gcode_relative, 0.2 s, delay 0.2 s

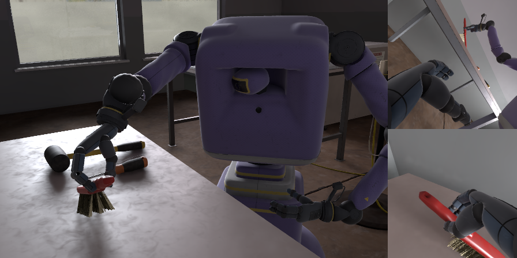R 811 -244 835, 30 30 -90, 70 -71 -1, 16, tips 17 26 105, 26 57 106, 7 57 106. L 339 94 588, -41 -90 14, -90 42 9, 83, tips 17 11 104, 26 -92 107, 7 -92 107. Camera 1377 99 1142, -92 -25 -31, -26 97 -2

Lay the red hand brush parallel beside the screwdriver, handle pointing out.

T1 G91 G1 X-2.2 Y-2.0 Z15.2 A0.0 B0.0 C0.0 S1.3
